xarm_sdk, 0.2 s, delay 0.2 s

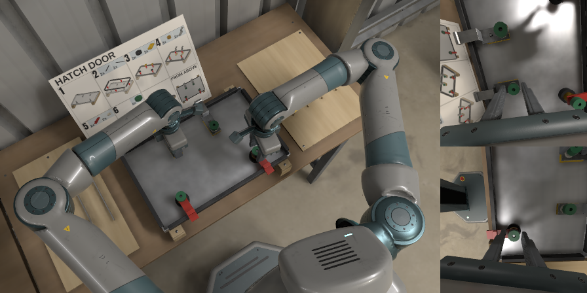R 433 -161 92, 0 1 -100, 98 -18 0, 41. L 579 39 76, 0 0 -100, -100 5 0, 41. Base. Camera 139 155 1169, 31 -20 -93, -53 -85 0
right.set_servo_cartesian([433.4, -160.6, 91.5, -180.0, -0.4, 79.5])
right.set_gripper_position(269)
left.set_servo_cartesian([579.2, 38.9, 75.6, -179.9, 0.2, -93.1])
left.set_gripper_position(271)
base.move(0.0, 0.0, 0.0)

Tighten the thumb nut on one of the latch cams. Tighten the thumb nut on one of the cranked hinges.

right.set_servo_cartesian([433.4, -160.3, 90.6, -180.2, -0.3, 78.5])
right.set_gripper_position(4)
left.set_servo_cartesian([579.3, 38.9, 75.6, -179.8, 0.1, -94.2])
left.set_gripper_position(5)
base.move(0.0, -0.1, 0.0)
